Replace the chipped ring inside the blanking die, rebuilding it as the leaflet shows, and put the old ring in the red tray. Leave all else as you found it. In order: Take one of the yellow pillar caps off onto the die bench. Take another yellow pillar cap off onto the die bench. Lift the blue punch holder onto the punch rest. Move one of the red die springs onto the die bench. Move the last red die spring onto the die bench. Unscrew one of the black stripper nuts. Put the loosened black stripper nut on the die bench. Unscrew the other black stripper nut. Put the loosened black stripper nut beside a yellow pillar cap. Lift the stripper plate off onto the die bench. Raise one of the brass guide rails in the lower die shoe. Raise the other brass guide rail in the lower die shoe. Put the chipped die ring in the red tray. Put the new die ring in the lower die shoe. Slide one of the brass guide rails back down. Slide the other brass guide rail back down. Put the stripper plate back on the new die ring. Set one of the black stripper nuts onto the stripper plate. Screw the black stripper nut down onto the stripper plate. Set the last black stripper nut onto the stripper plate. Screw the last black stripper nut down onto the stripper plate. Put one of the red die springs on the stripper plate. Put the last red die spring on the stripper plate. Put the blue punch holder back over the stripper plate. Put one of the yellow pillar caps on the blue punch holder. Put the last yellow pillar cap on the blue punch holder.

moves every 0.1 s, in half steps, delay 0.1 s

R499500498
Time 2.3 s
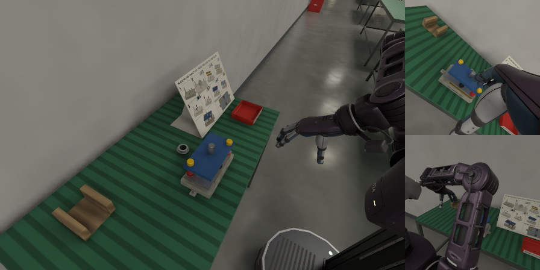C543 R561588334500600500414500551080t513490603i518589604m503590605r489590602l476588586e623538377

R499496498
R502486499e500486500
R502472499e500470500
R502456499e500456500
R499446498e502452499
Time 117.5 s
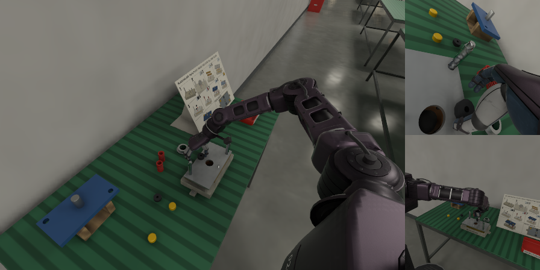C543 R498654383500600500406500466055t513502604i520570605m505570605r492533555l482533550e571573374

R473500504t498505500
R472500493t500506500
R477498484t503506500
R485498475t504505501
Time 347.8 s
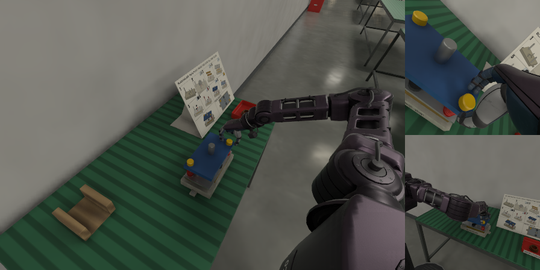C543 R530639392500600500412500547041t512512604i520566605m506566606r492534555l482533550e607569358

R511430473t500491500i500510500m500509500
R522426454i500508500e546500460
R535428435e557504446
R541432428
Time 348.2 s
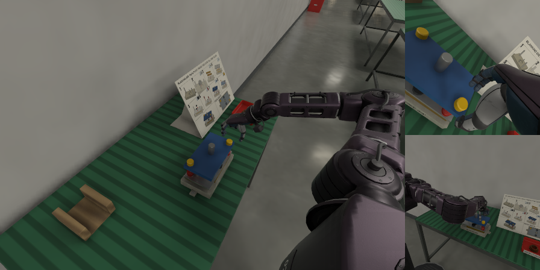C543 R533628388500600500412500547057t512505605i520575605m506574606r492534555l482533550e613568353

R537444432
R527456447
R514476467
hold
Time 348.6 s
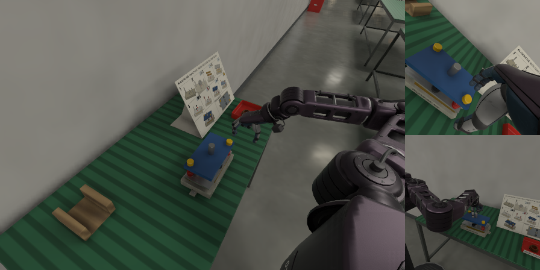C543 R540616376500600501412500547059t512503604i520575605m506575606r492534555l482533550e623568342

hold
hold
hold
hold
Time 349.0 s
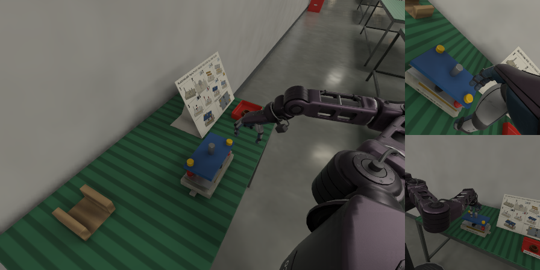C543 R541615374500600500412500547059t512503604i520575605m506575606r492534555l482533550e624567341

hold
hold
hold
hold
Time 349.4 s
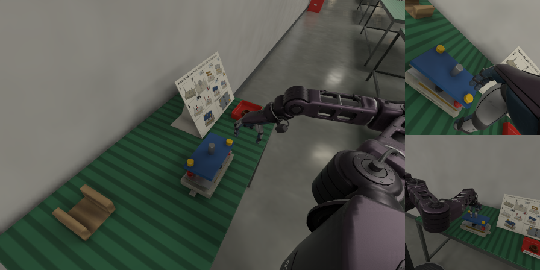C543 R541615374500600500412500547059t512503604i520575605m506575606r492534555l482533550e624567341

hold
hold
hold
hold
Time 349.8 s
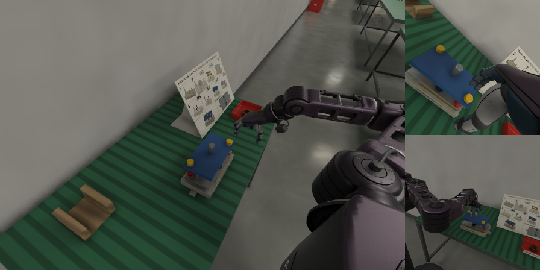C543 R541615374500600500412500547059t512503604i520575605m506575606r492534555l482533550e624567341

done
